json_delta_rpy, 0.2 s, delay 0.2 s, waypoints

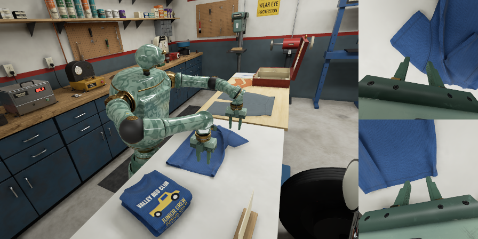R 533 -185 73, -1 0 -100, 100 -1 -1, 38. L 596 164 74, -1 -1 -100, -100 0 1, 41. Base. Camera 790 -806 631, -46 77 -45, 88 47 -8

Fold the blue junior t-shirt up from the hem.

{"right": {"position": {"x": 21.4, "y": 0.7, "z": -12.5}, "rotation": {"roll": -0.1, "pitch": 1.4, "yaw": -0.1}}, "left": {"position": {"x": 28.6, "y": -9.4, "z": -16.4}, "rotation": {"roll": 0.1, "pitch": 1.0, "yaw": 0.0}}, "base": {"forward": 0.0, "left": -0.2, "turn_left": 0.0}}
